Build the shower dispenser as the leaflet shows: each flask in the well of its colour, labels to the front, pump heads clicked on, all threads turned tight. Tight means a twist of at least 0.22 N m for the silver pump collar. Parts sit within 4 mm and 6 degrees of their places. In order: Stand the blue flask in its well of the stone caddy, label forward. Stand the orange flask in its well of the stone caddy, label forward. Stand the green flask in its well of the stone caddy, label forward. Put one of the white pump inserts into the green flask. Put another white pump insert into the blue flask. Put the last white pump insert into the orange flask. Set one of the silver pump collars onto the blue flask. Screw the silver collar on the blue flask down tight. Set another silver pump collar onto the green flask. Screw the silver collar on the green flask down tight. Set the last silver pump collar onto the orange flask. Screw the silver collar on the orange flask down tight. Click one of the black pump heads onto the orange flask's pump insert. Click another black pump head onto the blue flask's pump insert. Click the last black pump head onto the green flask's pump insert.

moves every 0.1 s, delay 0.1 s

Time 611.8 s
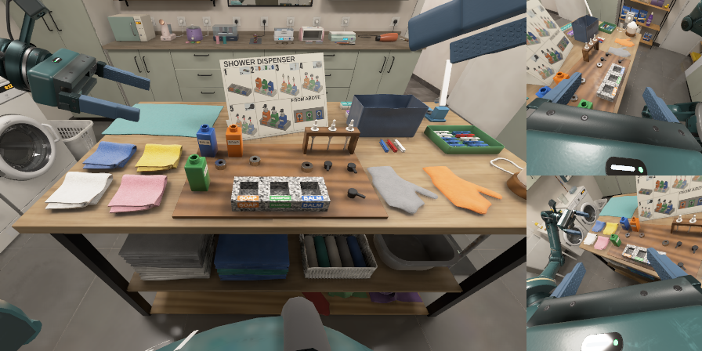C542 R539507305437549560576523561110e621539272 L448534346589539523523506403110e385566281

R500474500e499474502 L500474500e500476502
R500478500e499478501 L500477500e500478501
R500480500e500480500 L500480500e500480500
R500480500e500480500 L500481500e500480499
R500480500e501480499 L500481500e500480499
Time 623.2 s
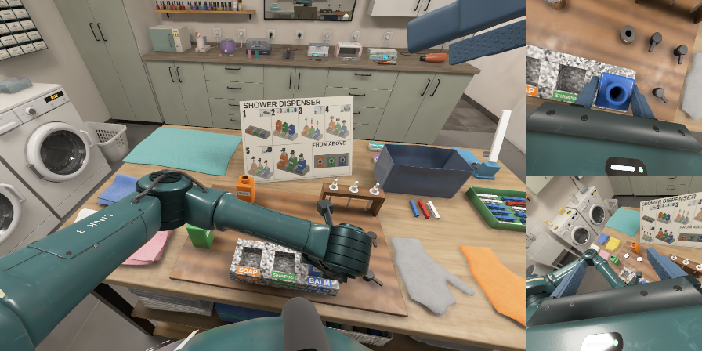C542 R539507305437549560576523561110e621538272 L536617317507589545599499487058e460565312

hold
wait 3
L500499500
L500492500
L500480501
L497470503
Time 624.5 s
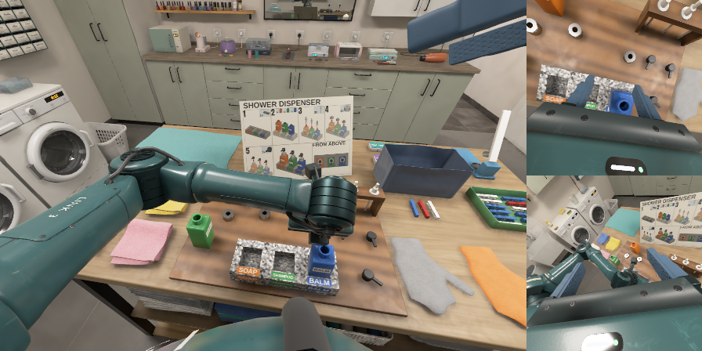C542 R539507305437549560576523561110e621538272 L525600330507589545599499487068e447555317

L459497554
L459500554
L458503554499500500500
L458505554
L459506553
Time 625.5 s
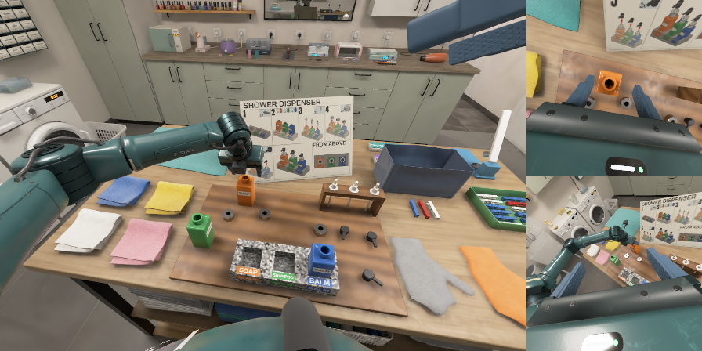C542 R539507305437549560576523561110e621538272 L488605379506590542599500486068e421553314

hold
hold
hold
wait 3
L501509500
L501519500
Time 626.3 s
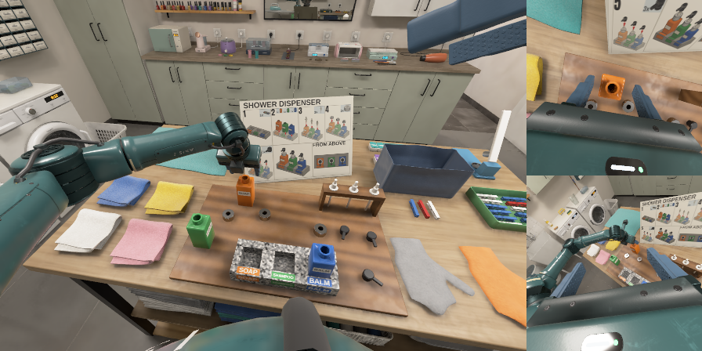C542 R539507305437549560576523561110e621538272 L487605379506590543599500486068e421553314

L500529500
L500531500
L500526500
L500517499
L500509500
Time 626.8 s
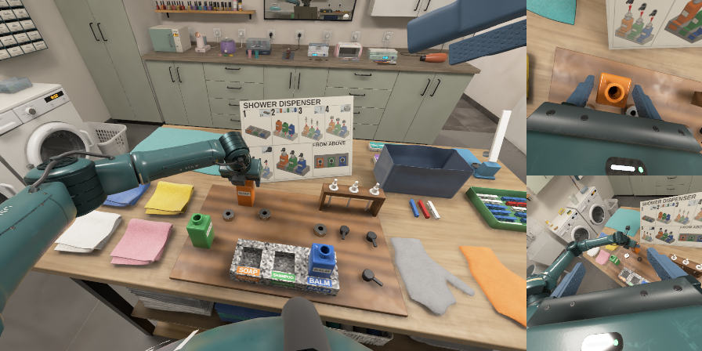C542 R539507305437549560576523561110e621538272 L488619379506590543599500486068e423559312

L500503500
hold
hold
L500499500500500501460
L500500500500500500460
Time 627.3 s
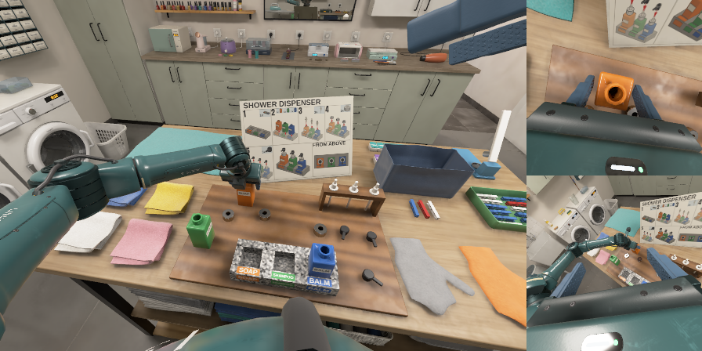C542 R539507305437549560576523561110e621538272 L487620379506590543599500486068e423560312

L500500500500500500460
L500500500500500500460
L500500500500500500460
L500500500500500500490
L500498499500500500490
L500490497500500500490e496492501
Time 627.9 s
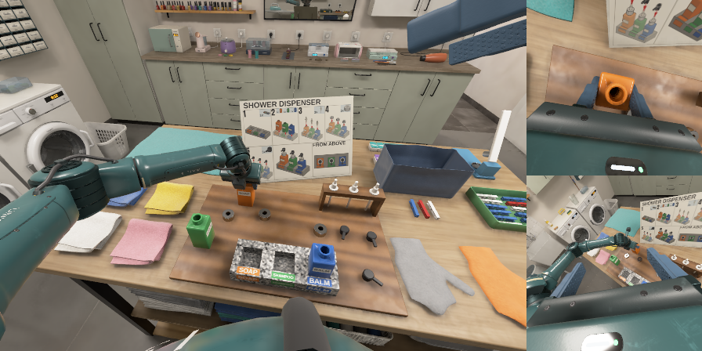C542 R539507305437549560576523561110e621538272 L487620379506590543599500486049e424560312

L501481492
L503477475
L506477456
L506479444
L507481439
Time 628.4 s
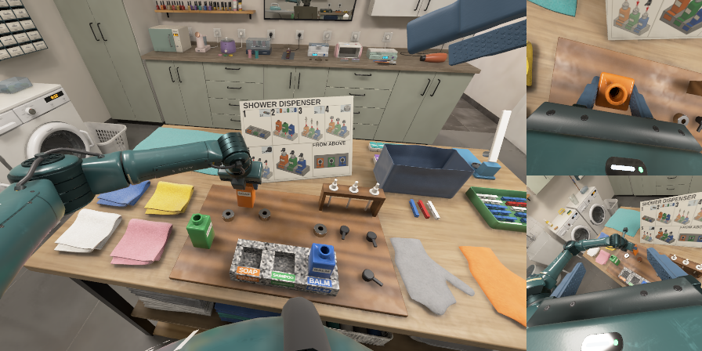C542 R539507305437549560576523561110e621538271 L489612369506590543599500486049e418556312

L507485436
L507489435
L507494436e501502500
L507498440
L506504454
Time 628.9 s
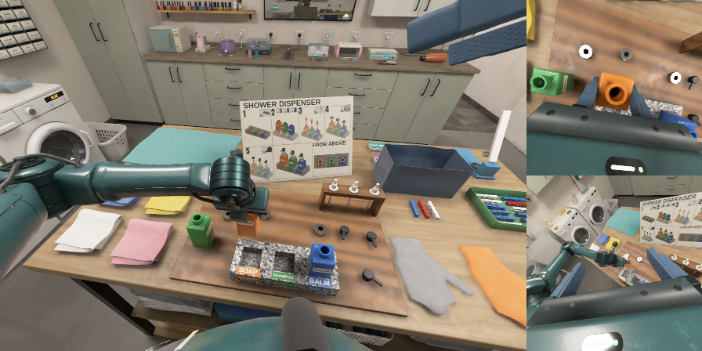C542 R539507305437549560576523561110e621538272 L493604334506590544599500486049e415556310

L504510470
L502509485
hold
L500500500500501500500
hold
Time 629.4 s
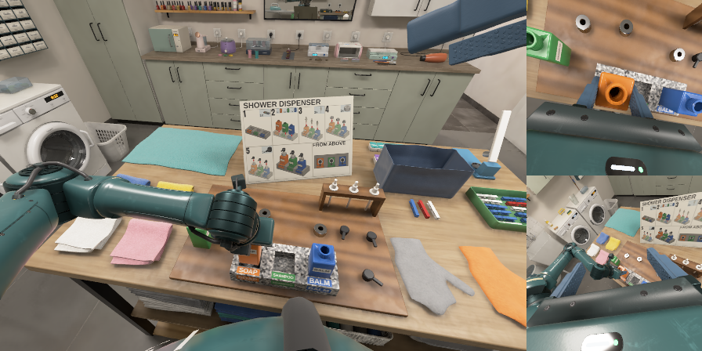C542 R539507305437549560576523561110e621538272 L494607323506590543599500486049e416559310

hold
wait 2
L500503500
L500507501499499500500
L500510501
L500510500
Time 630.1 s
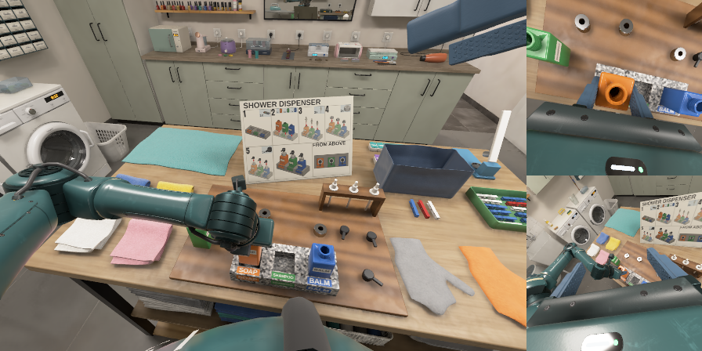C542 R539507305437549560576523561110e621538272 L494609323506590543599500487049e416560309

L500512499500500499500
L500514500
L500516500
L500515500
L500509500
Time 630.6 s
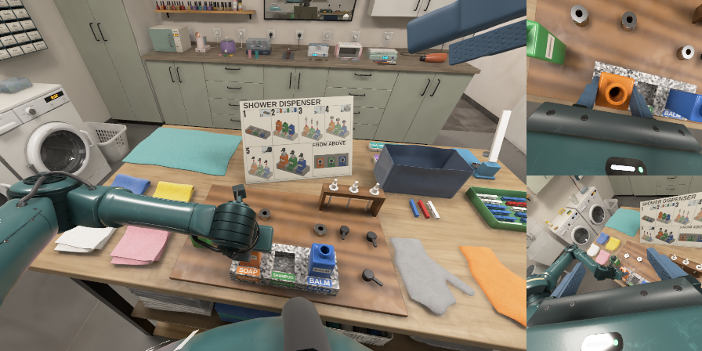C542 R539507305437549560576523561110e621538272 L494615323507590542599499487049e416563308

hold
hold
hold
L500501500500500500519
hold
hold
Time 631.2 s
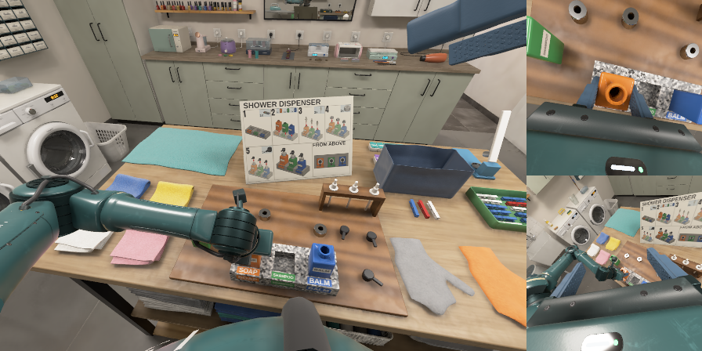C542 R539507305437549560576523561110e621538272 L494618323507590543599499487053e416564308

hold
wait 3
L500499500
L500494500
L500484500
L499473501e499485506
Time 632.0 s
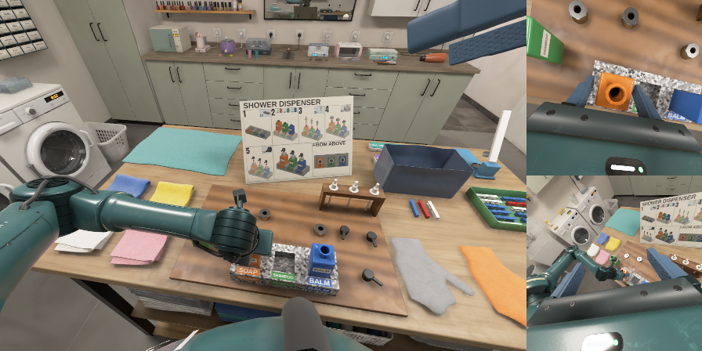C542 R539507305437549560576523561110e621538272 L494617323507590543599499487068e416564308

L496465502e497480506
L486466507
L470474515499501501500
L456485522
L450495525499500500500
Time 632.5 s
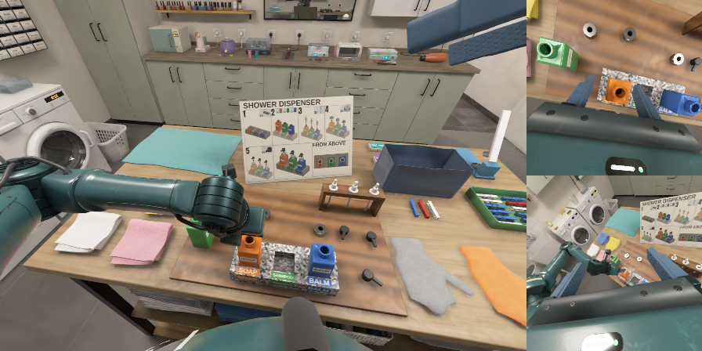C542 R539507305437549560576523561110e621538272 L486601327507590542599499486068e404553305

L450503525499500500500
L452508524
L460511521499500501500
L471512514
L483510508
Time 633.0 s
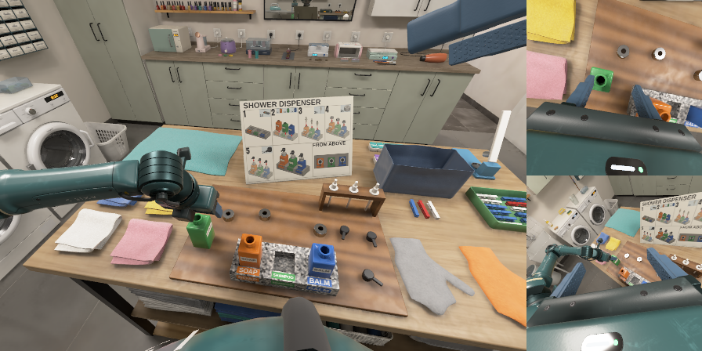C542 R539507305437549560576523561110e621538272 L463603339506591541599500486068e389550293

hold
hold
hold
hold
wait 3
L500509501e499500500
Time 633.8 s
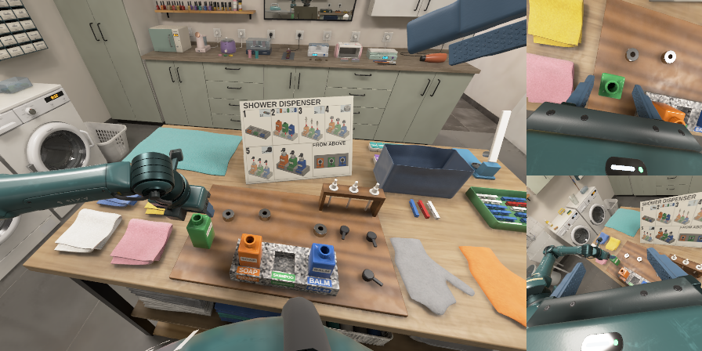C542 R539507305437549560576523561110e621538272 L459605341506591540599500486068e386550290

L500520501500500499500e501504500
L500528501e502508500
L500531500
L500526499
L500518499
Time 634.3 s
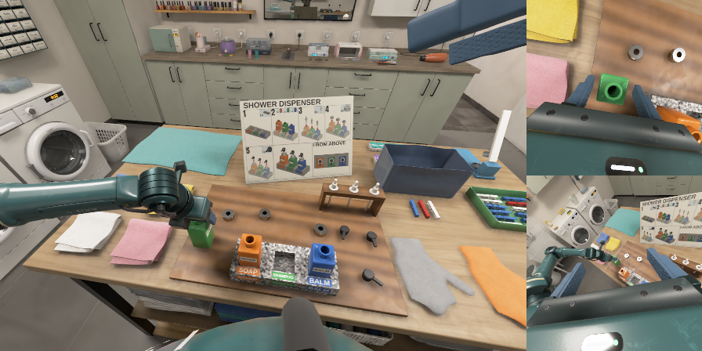C542 R539507305437549560576523561110e621538272 L459616341506591540599500486068e387552290

L500509500
hold
hold
hold
L500500500500499500460
L500500500500499500460
